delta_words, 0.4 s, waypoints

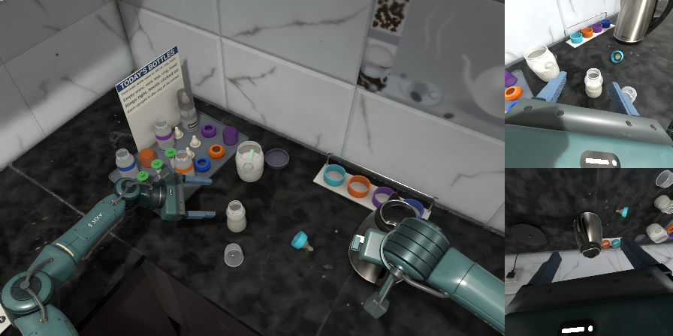R 224 645 329, 15 91 39, -93 0 36, 110. L -133 855 616, 87 43 24, 13 26 -96, 80. Base. Camera 998, -2 77 64, 100 2 0

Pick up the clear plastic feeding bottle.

R right 0 L right 2 down 79 near 1 tipnear 13 ccw 1 tipright 14 B500500500
